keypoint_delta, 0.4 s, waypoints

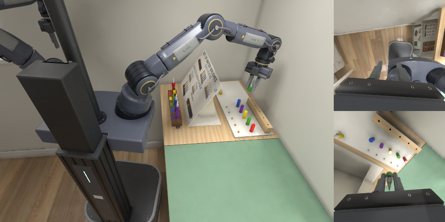R 415 582 816, -19 97 -17, 66 0 -75, 21. L -515 383 913, 0 100 0, 99 0 -15, 40. Base. Camera 806, -1 67 74, 100 2 0

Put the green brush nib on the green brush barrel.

R413449520524494437531494485 L500500500 B500500500
